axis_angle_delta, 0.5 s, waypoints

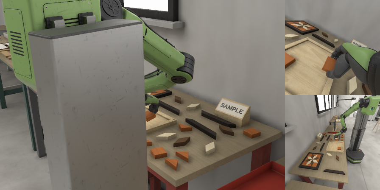R 302 -575 78, 22 -15 -97, -7 -99 14, 47, tips 15 16 124, 23 78 125, 7 78 125, -10 43 56. Base. Camera -685 408 683, 67 -65 -34, -70 -71 -4

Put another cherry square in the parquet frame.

position: 4.4 4.3 -1.6; rotation: 0.67 0.08 -0.74 8.1; gripper: 3.2; thumb: 0.0 1.1 -0.1; index: 0.0 -0.5 0.0; middle: 0.0 -0.6 -0.1; ring: 0.0 0.0 0.0
